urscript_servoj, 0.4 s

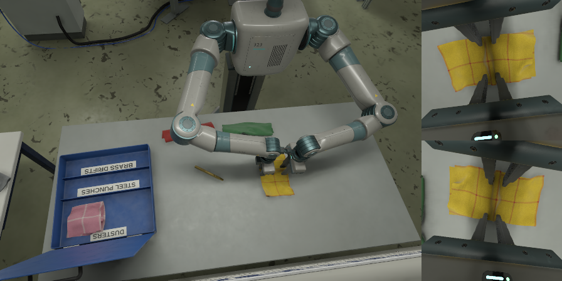R joints 85 24 -102 106 82 -73 -4, 547 -42 894, 0 9 -100, 100 -5 0, 24. L joints 75 27 -89 106 77 -84 -14, 553 62 895, 0 -8 -100, -100 5 0, 24. Torso joints 758. Base. Camera 939 -376 2045, -45 8 -89, 12 99 4
servoj([1.4855, 0.4211, -1.7880, 1.8510, 1.4269, -1.2654, -0.0695]) # right
rq_move(206) # right
servoj([1.3126, 0.4744, -1.5478, 1.8479, 1.3379, -1.4640, -0.2483]) # left
rq_move(206) # left
set_torso([0.758])
set_base([0.000, 0.000, 0.0000])

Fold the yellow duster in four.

servoj([1.4812, 0.4208, -1.7901, 1.8476, 1.4242, -1.2624, -0.0721]) # right
rq_move(218) # right
servoj([1.3078, 0.4757, -1.5504, 1.8466, 1.3334, -1.4597, -0.2503]) # left
rq_move(218) # left
set_base([0.000, 0.000, 0.0003])
